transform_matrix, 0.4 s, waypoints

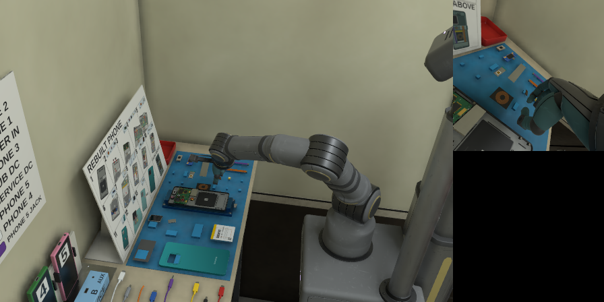R 449 -130 40, 13 5 -99, -4 -100 -6, 5, tips 15 27 90, 15 52 91, 5 37 63. Base. Camera 265 979 928, 12 -81 -57, -99 -16 3
matrix: 0.991 -0.038 0.126 0.449 -0.046 -0.997 0.054 -0.130 0.124 -0.060 -0.990 0.040; gripper: 0.005; thumb: 0.015 0.027 0.090; index: 0.015 0.052 0.091; middle: 0.005 0.037 0.063
base: 0.000 0.000 0.000

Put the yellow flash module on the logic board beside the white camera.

matrix: 0.991 -0.056 0.124 0.408 -0.056 -0.998 0.003 -0.186 0.124 -0.010 -0.992 0.025; middle: 0.006 0.037 0.062
